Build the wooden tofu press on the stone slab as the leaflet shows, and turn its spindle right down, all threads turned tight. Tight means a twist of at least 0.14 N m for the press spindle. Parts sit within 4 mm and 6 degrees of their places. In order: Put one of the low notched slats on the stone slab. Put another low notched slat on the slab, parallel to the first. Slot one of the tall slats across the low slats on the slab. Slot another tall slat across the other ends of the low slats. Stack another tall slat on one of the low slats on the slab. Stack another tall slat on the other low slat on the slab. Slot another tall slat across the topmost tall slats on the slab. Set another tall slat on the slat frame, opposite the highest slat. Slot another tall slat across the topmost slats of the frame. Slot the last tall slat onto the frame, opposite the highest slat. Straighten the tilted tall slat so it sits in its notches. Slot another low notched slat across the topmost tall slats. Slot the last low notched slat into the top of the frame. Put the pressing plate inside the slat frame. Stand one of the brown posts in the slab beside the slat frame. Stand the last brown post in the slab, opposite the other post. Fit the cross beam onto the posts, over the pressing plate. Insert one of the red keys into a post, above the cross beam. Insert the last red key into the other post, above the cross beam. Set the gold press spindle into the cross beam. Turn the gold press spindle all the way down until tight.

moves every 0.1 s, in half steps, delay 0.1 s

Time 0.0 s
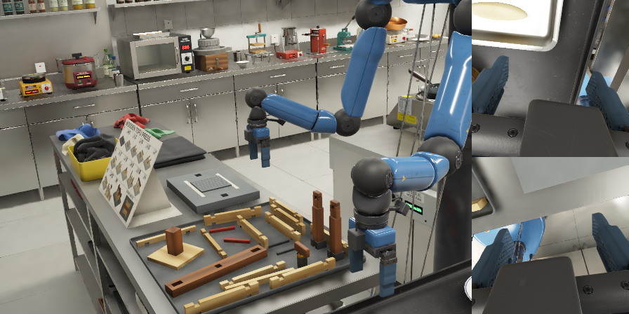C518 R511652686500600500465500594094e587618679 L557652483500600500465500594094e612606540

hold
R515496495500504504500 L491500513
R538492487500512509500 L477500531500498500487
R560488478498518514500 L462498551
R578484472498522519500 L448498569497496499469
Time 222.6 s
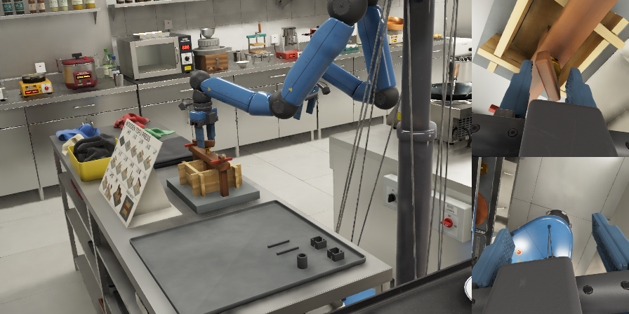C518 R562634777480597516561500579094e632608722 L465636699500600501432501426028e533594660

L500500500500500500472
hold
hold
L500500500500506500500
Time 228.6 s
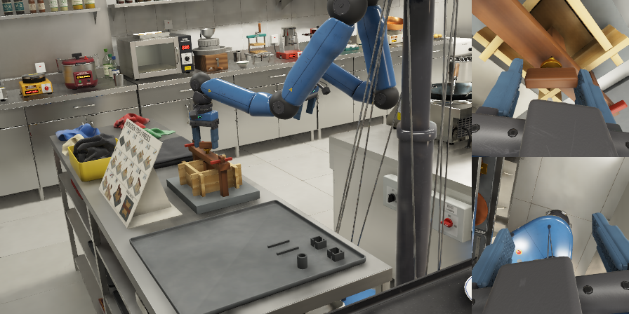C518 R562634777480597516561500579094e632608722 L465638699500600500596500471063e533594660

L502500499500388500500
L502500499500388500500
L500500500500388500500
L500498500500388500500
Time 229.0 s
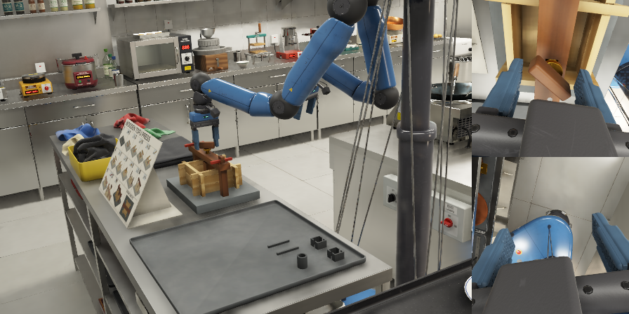C518 R562634777480597516561500579094e632608722 L465638699500600500584500554063e533594660

L500498500500388500500
L502498499500388500500
L502500499500388500500
L500500500500388500500
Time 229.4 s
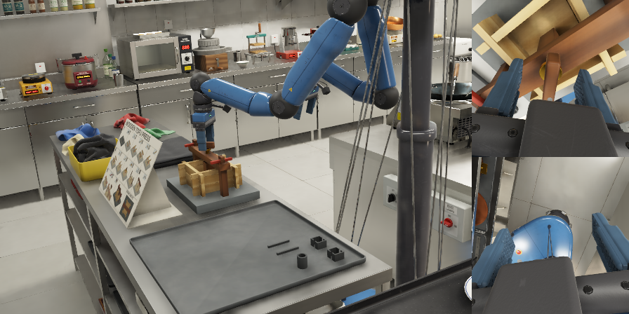C518 R562634777480597516561500579094e632608722 L465638699500600500515500599063e533594660

L500500500500388500500
L500498500500388500500
L500500500500388500500
L501500502500388500500
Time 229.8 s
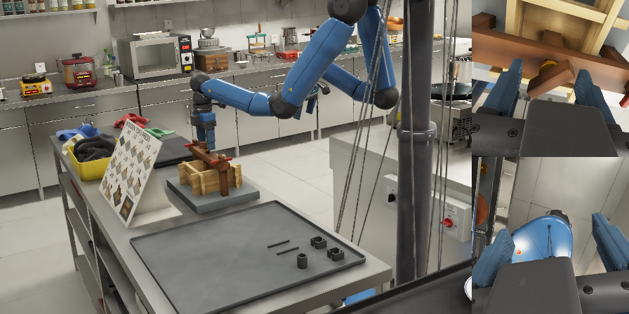C518 R562634777480597516561500579094e632608722 L465638699501600500435501576063e533594660

L501498502501388502500
L500498500501388502500
L500500500500388500500
L500500500500388500500
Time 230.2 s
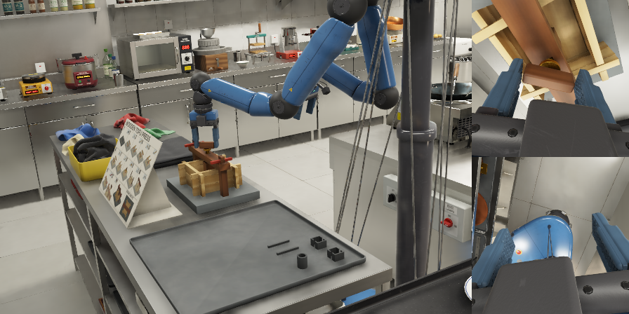C518 R562634777480597516561500579094e632608722 L465638699500600500400500500063e533594660

L500498500500388500500
L500500500500396500460
L500500500500436500460
L500500500500478500460
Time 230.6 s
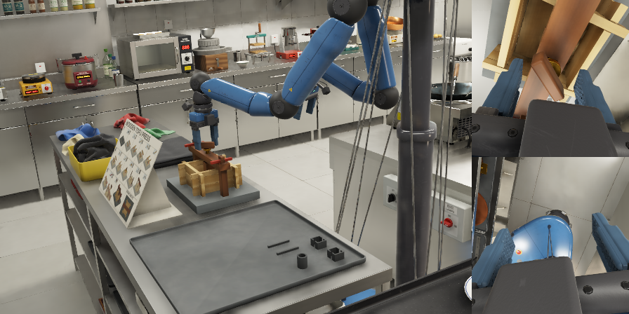C518 R562634777480597516561500579094e632608722 L465638699500600500429500429061e533594660

L500498500500496500460
L500498500500500500461
hold
hold
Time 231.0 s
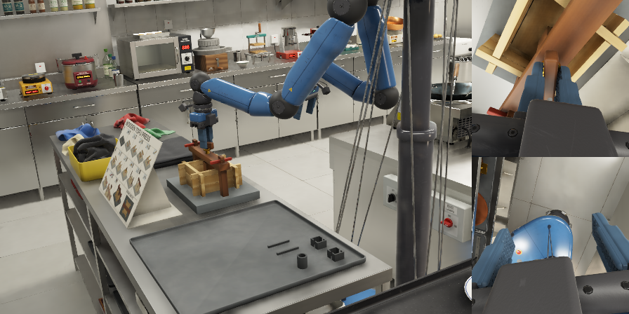C518 R562634777480597516561500579094e632608722 L465638699500600500432500426013e533594660

hold
L500500500
L500502500500506500500
L500502500500514500500
L500504500500530500500
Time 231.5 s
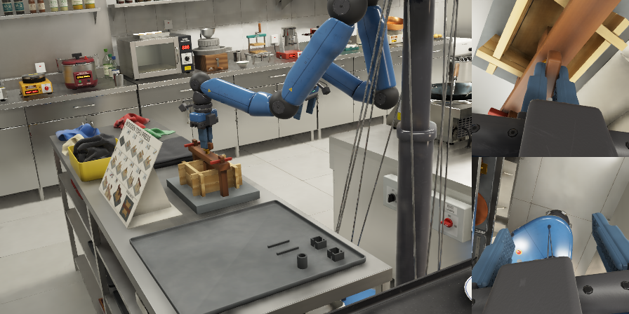C518 R562634777480597516561500579094e632608722 L465638699500600500430501429013e533594660

L500504500500548500500
L502504499500576500500
L502504499500600500500
L499504498500610500500
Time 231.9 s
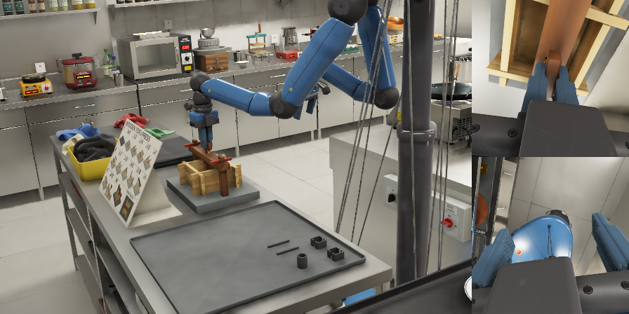C518 R562634777480597516561500579094e632608722 L465638699500600500406500467013e533594660

L499504498500612500500
L501504497500614500500
L501504497500614500500
L499504498500614500500
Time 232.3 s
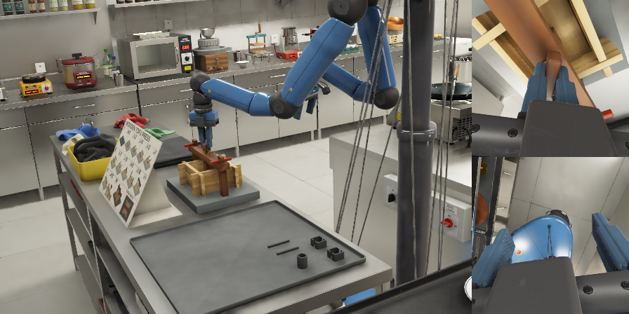C518 R562634777480597516561500579094e632608722 L465638699501600501413500550013e533594660

L499504498500614500500
L499504498500612500500
L499504498500612500500
L499504498498614501500
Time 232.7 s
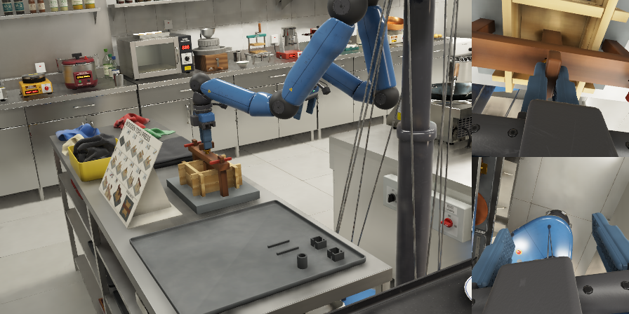C518 R562634777480597516561500579094e632608722 L465638699501600501480500598013e533594660

L500504500498614501500
L500504500500614500500
L497504499500614500500
L497504499500614500500
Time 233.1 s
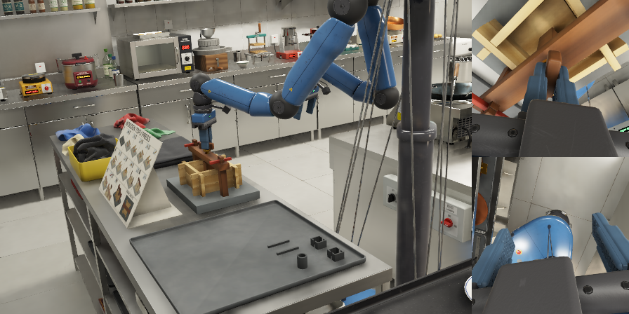C518 R562634777480597516561500579094e632608722 L465638699501600500562499579013e533594660

L498504501500614500500
L498504501499612503500
L500504500499612503500
L500504500500614500500
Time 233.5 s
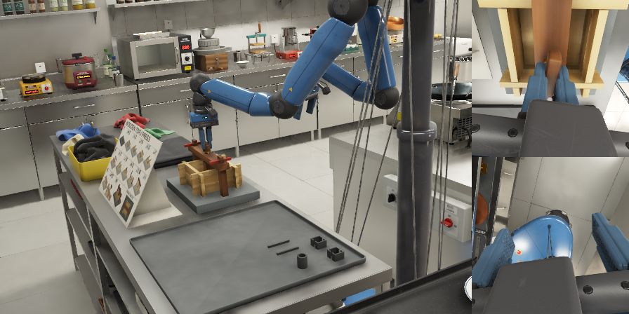C518 R562634777480597516561500579094e632608722 L465638699500600500600500505013e533594660

L498504501500614500500
L498504501500614500500
L501504502500614500500
L501504502500614500500
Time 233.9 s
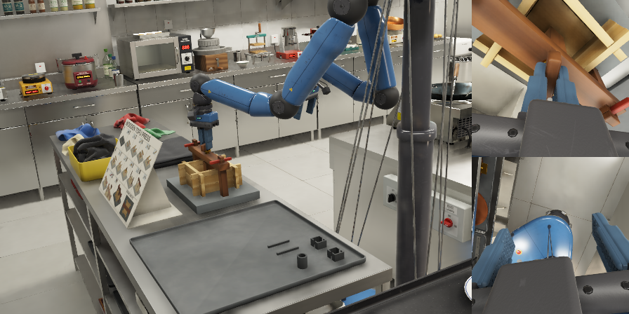C518 R562634777480597516561500579094e632608722 L465639699500600500569500427013e533594660

L501504502500614500500
L500504500500614500500
L500504500500606500500
L500504500500566500500
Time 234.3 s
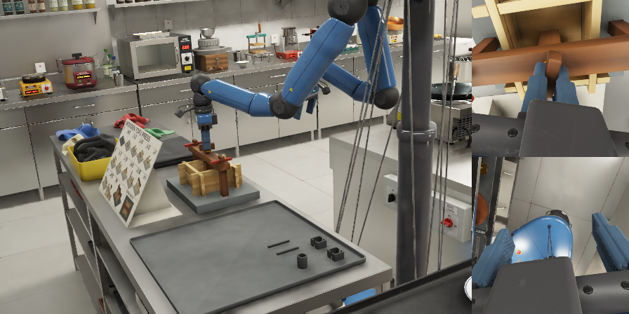C518 R562634777480597516561500579094e632608722 L465639699500600500490500400013e533594660

hold
L500504500500504500500
hold
L500502500500500500540
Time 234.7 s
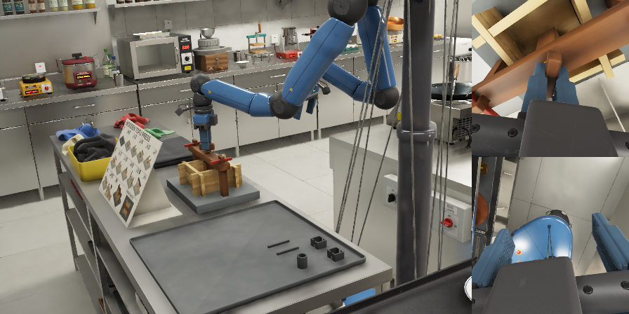C518 R562634777480597516561500579094e632608722 L465639699500600500472500404013e533594660

L500502500500500500540
L500504500500500500540
L500504500500500500540
L500502500500500500540
L500500500500500500534
hold
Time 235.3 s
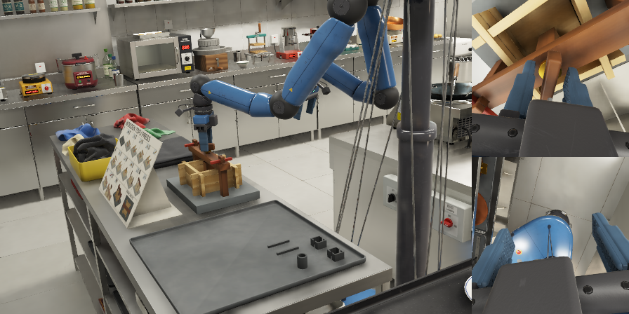C518 R562634777480597516561500579094e632608722 L465639699500600500472500404050e533595660

hold
hold
L500498500501494502500
L500498500500486500500
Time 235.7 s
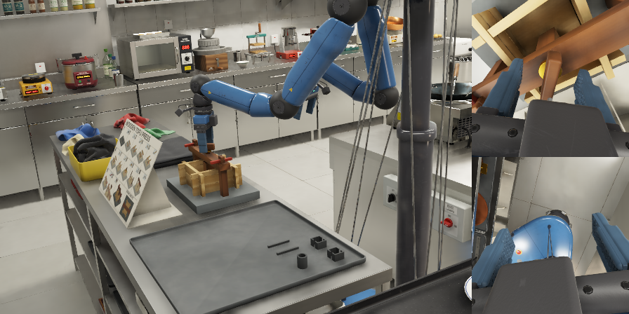C518 R562634777480597516561500579094e632608722 L465640699500600500472500404063e533595660

L500500500500472500500
L500500500500454500500
L502500499500424500500
L500498500500400500500
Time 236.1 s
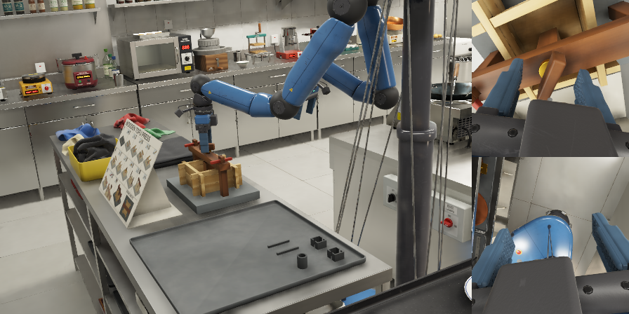C518 R562634777480597516561500579094e632608722 L465640699500600500501500400063e533595660

L499498498500390500500
L499500498500388500500
L500500500500388500500
L500500500500388500500
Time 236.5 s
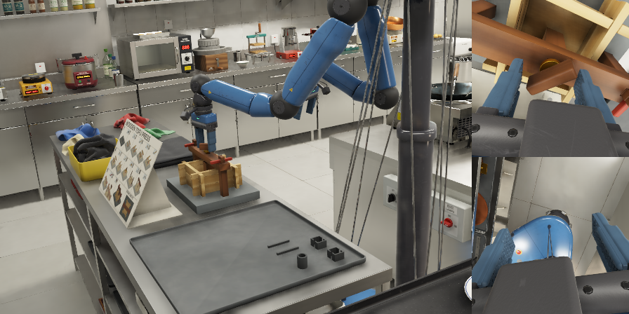C518 R562634777480597516561500579094e632608722 L465639699500600500575500434063e533595660

L500498500500388500500
L502498499500388500500
L502500499500388500500
L500500500499388498500
